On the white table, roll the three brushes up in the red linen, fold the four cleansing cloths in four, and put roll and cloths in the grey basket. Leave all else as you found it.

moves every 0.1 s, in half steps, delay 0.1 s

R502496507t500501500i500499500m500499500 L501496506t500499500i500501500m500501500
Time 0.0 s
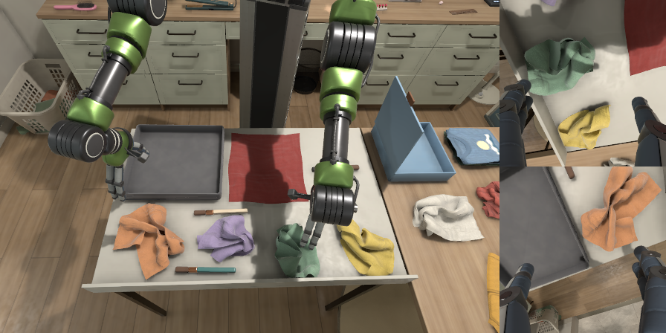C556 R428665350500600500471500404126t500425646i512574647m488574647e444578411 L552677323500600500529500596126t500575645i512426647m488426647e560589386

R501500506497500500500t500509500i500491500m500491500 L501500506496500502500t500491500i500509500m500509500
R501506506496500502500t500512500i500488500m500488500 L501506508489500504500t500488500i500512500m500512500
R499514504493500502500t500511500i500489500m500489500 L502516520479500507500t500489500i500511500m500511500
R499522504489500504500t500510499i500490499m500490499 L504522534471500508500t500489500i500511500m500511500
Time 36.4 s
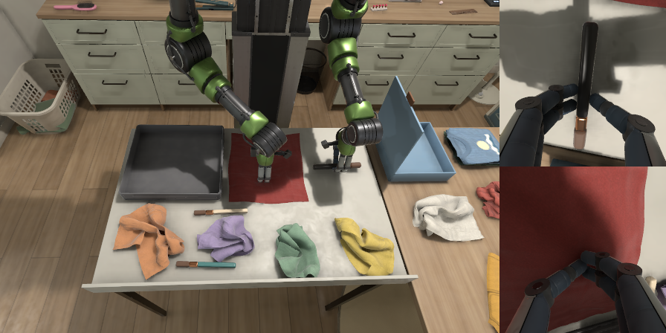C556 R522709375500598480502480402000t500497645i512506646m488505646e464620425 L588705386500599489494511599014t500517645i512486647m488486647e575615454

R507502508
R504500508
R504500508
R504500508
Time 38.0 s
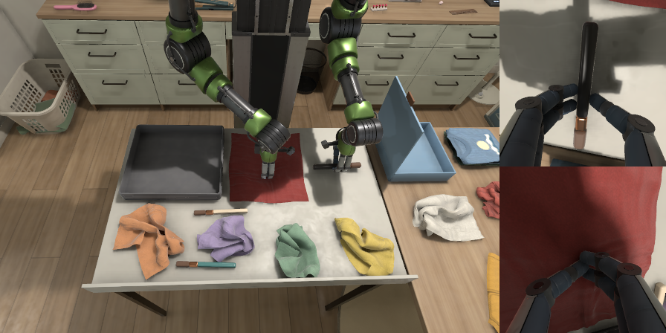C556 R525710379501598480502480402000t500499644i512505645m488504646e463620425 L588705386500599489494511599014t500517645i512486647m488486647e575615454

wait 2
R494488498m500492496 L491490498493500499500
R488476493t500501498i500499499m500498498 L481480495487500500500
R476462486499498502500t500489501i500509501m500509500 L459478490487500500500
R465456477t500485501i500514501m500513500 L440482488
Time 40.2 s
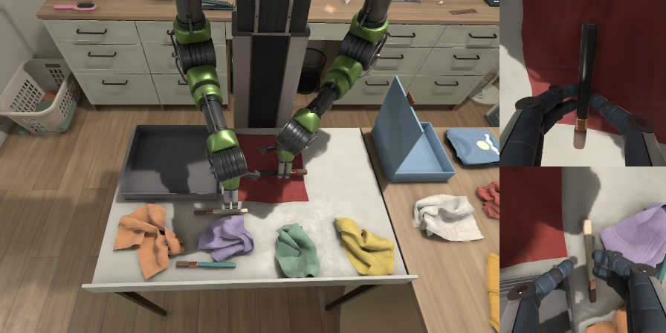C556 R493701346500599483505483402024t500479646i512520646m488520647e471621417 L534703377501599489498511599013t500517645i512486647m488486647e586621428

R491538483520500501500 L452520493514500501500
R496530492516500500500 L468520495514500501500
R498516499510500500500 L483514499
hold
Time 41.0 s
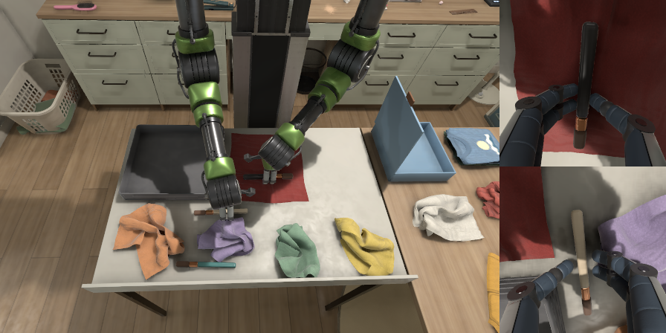C556 R492707343500600495505495400024t500479646i512520646m488520647e474620406 L526707375500600498498502600013t500517645i512486647m488486647e579621420

hold
hold
L500502503
L500504503
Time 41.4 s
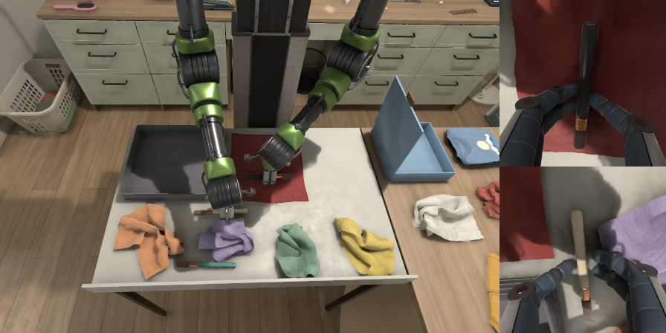C556 R492708343500600495505495400024t500479646i512520646m488520647e474620406 L526707375500600498498502600013t500517645i512486647m488486647e579621420

L500506503
L500506500
L500506500
L502506501
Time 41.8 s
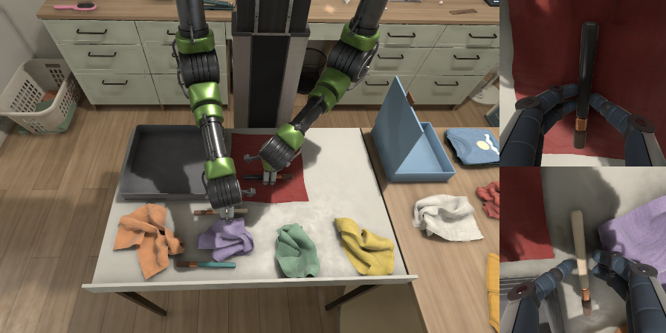C556 R492708343500600495505495400024t500479646i512520646m488520647e474620406 L526709375500600498498502600013t500517645i512486647m488486647e579621419

L500506503
L500508503
L500508503
L502508501
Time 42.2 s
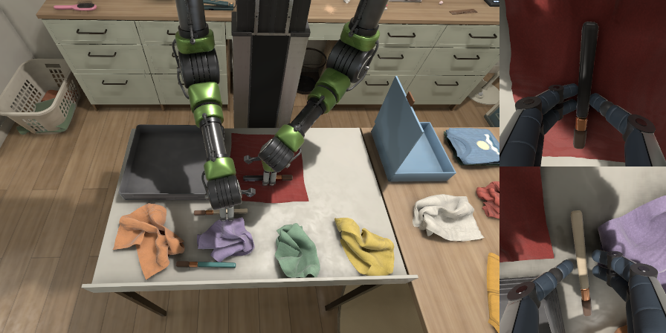C556 R492708343500600495505495400024t500479646i512520646m488520647e474620406 L526710375500600498498502600013t500517645i512486646m488486647e578621419

L502498501
hold
hold
hold
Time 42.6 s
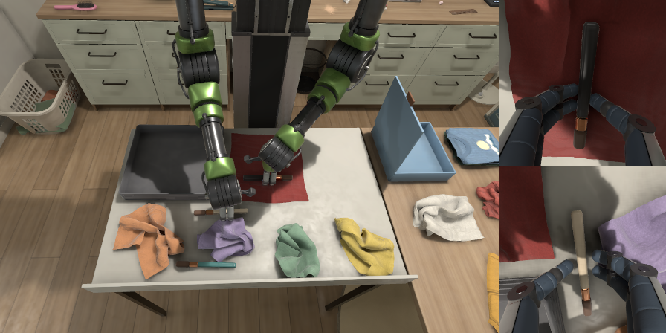C556 R492708343500600495505495400024t500479646i512520646m488520647e474620406 L526710375500600498498502600014t500517645i512486646m488486646e578621419

hold
hold
L500500503t500492497i500506498m500506498
R500500503 Lt500498500i500502500m500502500
R500502503 Lt500501500i500499500m500499500
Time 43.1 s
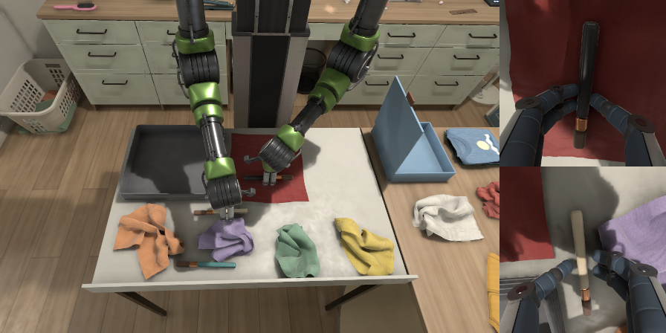C556 R492708343500600495505495400024t500479646i512520646m488520647e474620406 L526710375500600498498502600014t500517645i512486646m488486647e578621419

R502504501 Lt500503500i500498500m500498500
R500506500 Lt500503500i500497500m500496500
R500506500502500501500 Lt500504500i500496500m500496500
R499506502 Li500495500m500495500
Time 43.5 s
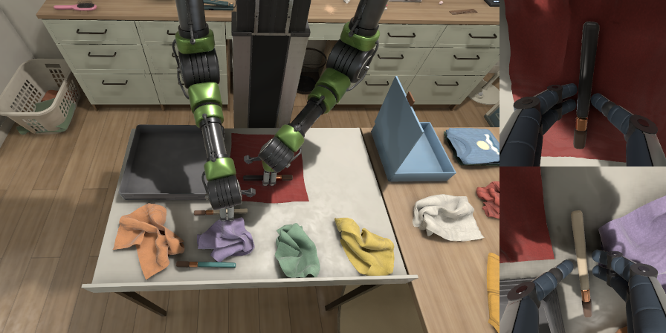C556 R492708343500600495505495400024t500479646i512520646m488520647e474620406 L526710375500600498498502600020t500520645i512483647m488483647e578621419

R500504503503500500500 Lt500501500
R500506503
R500506503
R500506503 Li500499500
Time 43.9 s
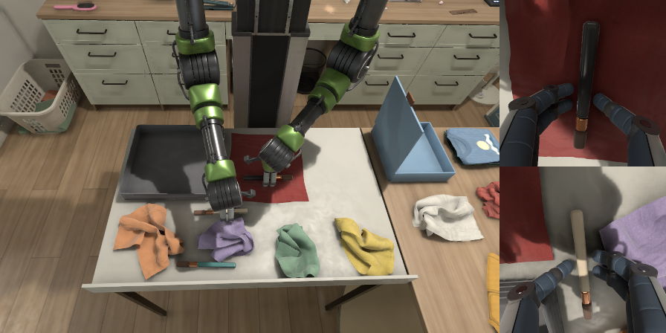C556 R492709343500600497505497400024t500479646i512520646m488520647e474620404 L526710375500600498498502600026t500522645i512479647m488479647e578621419

R500506503
R500498503 Lt500501500
hold
hold
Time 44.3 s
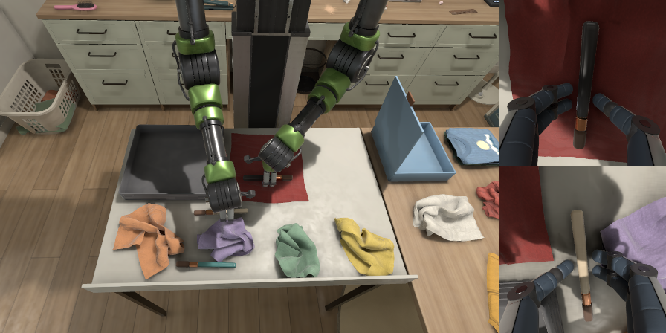C556 R492710343500600497505497400023t500479645i512520646m488520647e474620404 L526710375500600498498502600026t500522645i512479647m488479647e578621419

hold
hold
hold
Rt500505500i500496500m500495500 L502480504493500499500
L505462504487500500500
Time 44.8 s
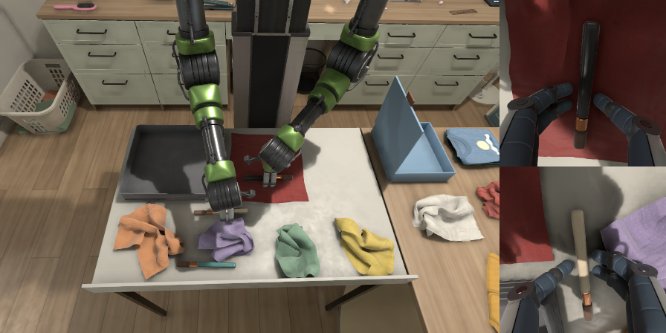C556 R492710343500600497505497400024t500479646i512520646m488520647e474620405 L526710375500600498498502600027t500523645i512479647m488479647e579621420

R500500500t500505500i500496500m500495500 L524446501480500499500
Rt500505500i500496500m500495500 L548442497474498500500
Rt500505500i500496500m500495500 L573450494477498500500
Rt500501500i500496500m500499500 L590464493480498499500
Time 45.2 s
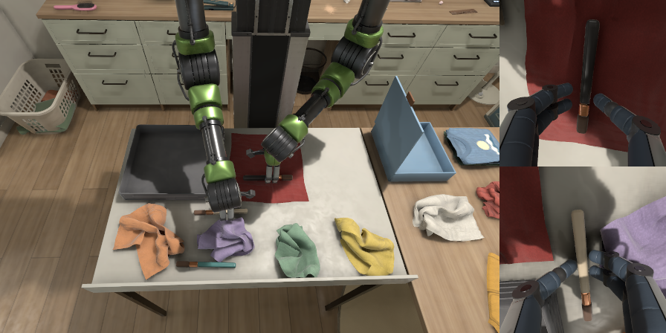C556 R492710343500600497505497400014t500484646i512516646m488515647e474620404 L529703375500599489498511599027t500523645i512479647m488479647e584621426

Rt500502499i500499500m500498499 L598478489
Rt500508497i500495499m500493498 L602488487491500498500
Rt500513495i500492497m500490496 L602494484494500498500
Rt500515494i500490496m500488496 L601496486494500498500
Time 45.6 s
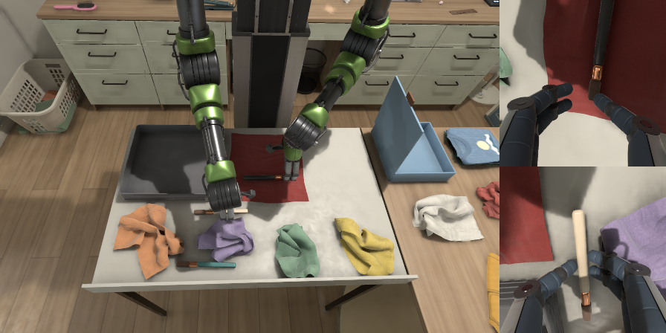C556 R492710343500600497505497400011t500486646i512514647m488514647e474620404 L546698373500598480497520598027t500523645i512479647m488479647e590619439

L602498484
R500500503 L601498486496500499500
L596498485
L588500486
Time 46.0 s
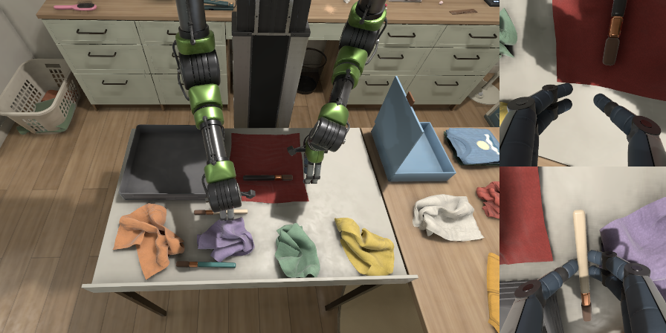C556 R492710343500600497505497400010t500486645i512514647m488514647e474620404 L560697370500598478497522598027t500523645i512479647m488479647e588618444

L570500486
L552500490
L529498495
hold
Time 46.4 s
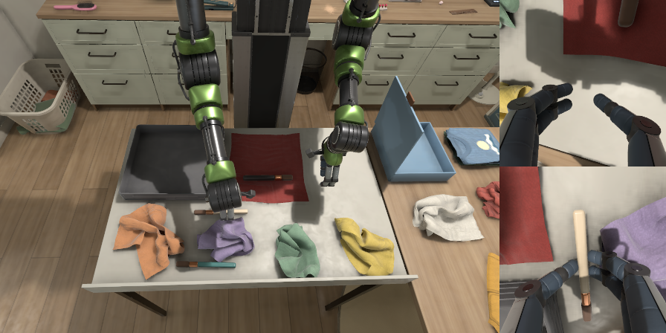C556 R492710343500600497505497400010t500487645i512514647m488514647e474620404 L573697368500597478497522597027t500523645i512479647m488479647e584618446

hold
hold
hold
R500484503496500499500
R505470504488500498500
